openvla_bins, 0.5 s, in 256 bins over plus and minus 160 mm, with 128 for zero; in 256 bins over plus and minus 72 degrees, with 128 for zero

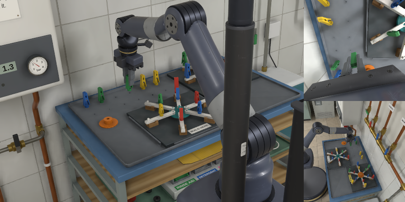R -87 -75 1545, 0 83 55, 71 39 -58, 15. Base. Camera 772, -6 -88 -47

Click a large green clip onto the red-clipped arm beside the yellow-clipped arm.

192 147 45 124 99 107 2 128 128 128
